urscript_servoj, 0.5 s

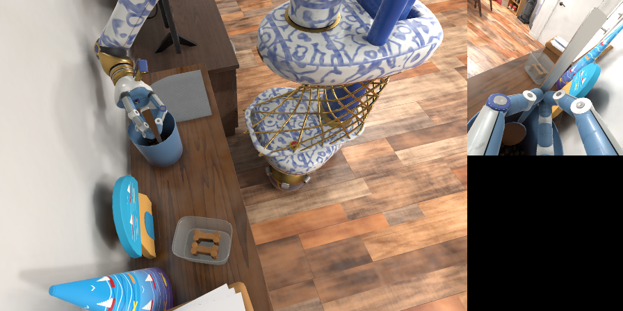R joints -13 71 -16 69 85 96 -54, 560 274 153, -27 93 -25, 96 29 4, 0, tips 0 -12 145, 4 4 146, -6 4 146. Torso joints 376. Camera 441 669 633, -9 -50 -86, -97 24 -4
servoj([-0.2343, 1.2361, -0.2879, 1.2060, 1.4786, 1.6773, -0.9448])
rq_move(255)
set_thumb([0.000, -0.012, 0.145])
set_index([0.004, 0.004, 0.146])
set_middle([-0.006, 0.004, 0.146])
set_torso([0.376])

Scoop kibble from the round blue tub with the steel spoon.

servoj([-0.2340, 1.2368, -0.2877, 1.2049, 1.4785, 1.6774, -0.9440])
rq_move(188)
set_thumb([0.000, 0.015, 0.127])
set_index([-0.029, -0.017, 0.112])
set_middle([0.027, -0.016, 0.113])
